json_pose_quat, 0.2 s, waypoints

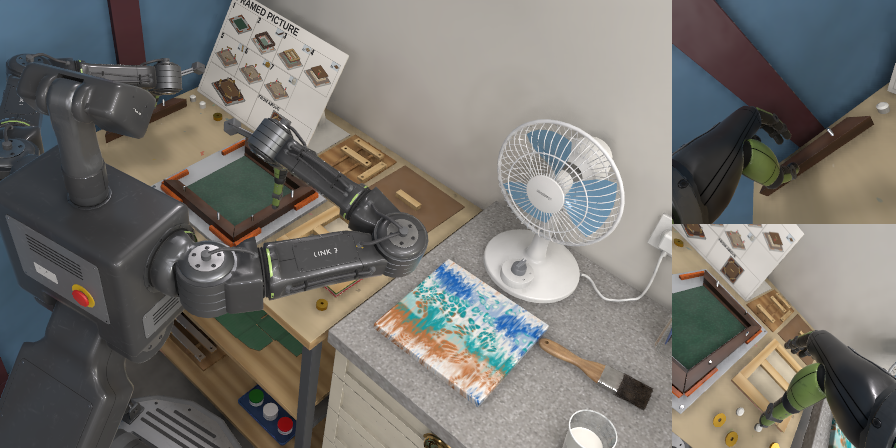R 412 -137 201, 0 0 -100, 100 0 0, 96, tips 15 -12 123, 21 106 124, 4 106 125, -13 107 122, -28 104 102. L 575 424 87, 8 28 -96, -30 -91 -29, 37, tips 15 -21 124, 24 -73 125, 6 -73 126, -10 -40 66, -21 -39 60. Base. Camera -531 -720 1191, 64 32 -70, 52 -85 8
{"right": {"position": [0.412, -0.137, 0.201], "rotation": [0.000, -0.708, -0.707, 0.000], "gripper": 0.096, "thumb": [0.015, -0.012, 0.123], "index": [0.021, 0.106, 0.124], "middle": [0.004, 0.106, 0.125], "ring": [-0.013, 0.107, 0.122], "little": [-0.028, 0.104, 0.102]}, "left": {"position": [0.575, 0.424, 0.087], "rotation": [0.146, -0.977, 0.157, -0.016], "gripper": 0.037, "thumb": [0.015, -0.021, 0.124], "index": [0.024, -0.073, 0.125], "middle": [0.006, -0.073, 0.126], "ring": [-0.010, -0.040, 0.066], "little": [-0.021, -0.039, 0.060]}, "base": [0.000, 0.000, 0.000]}

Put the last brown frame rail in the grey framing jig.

{"left": {"position": [0.586, 0.441, 0.068], "rotation": [0.158, -0.980, 0.118, -0.017], "index": [0.024, -0.073, 0.126], "ring": [-0.010, -0.040, 0.067]}}
